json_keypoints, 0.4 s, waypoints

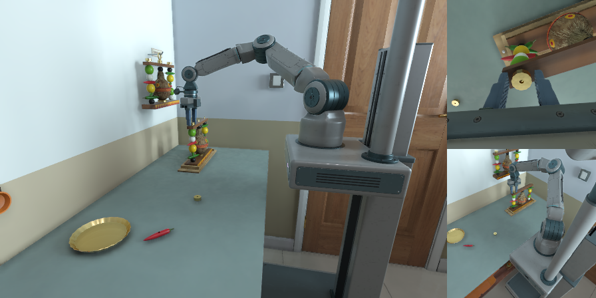R 615 -217 235, 0 0 -100, -24 -97 0, 36. Base. Camera 229 862 434, 20 -94 -28, -98 -21 1
{"arm": {"points": [614.9, -217.0, 355.2, 622.0, -189.6, 235.3, 608.4, -244.0, 235.2]}, "base": [0.0, 0.0, 0.000]}

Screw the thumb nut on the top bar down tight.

{"arm": {"points": [614.0, -216.9, 355.1, 616.8, -207.1, 235.1, 611.8, -226.5, 235.1]}, "base": [0.1, 0.0, 0.000]}
